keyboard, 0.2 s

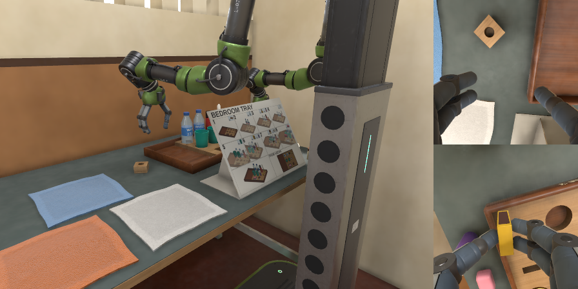R 208 343 1376, -6 100 -4, -78 -7 -63, 11, tips 0 -15 145, 12 13 146, -12 13 146. L -228 265 1027, 0 100 0, 70 0 72, 66, tips 0 42 145, 12 -41 146, -12 -41 146. Base. Camera 448, 0 31 95, 100 0 0

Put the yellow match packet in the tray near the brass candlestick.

R> a12 f2 w3 e7 x11
